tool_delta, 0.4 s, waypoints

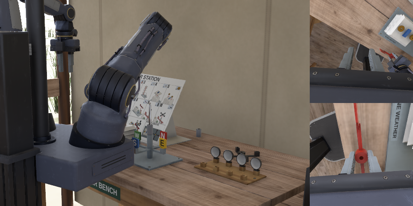R -209 492 1622, 0 100 0, 72 0 69, 27. L -359 219 1846, 0 100 0, 94 0 -35, 34. Base. Camera 533, 0 19 98, 100 0 0

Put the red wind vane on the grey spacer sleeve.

R433581377500500501473 L500501500500500500500 B500500500
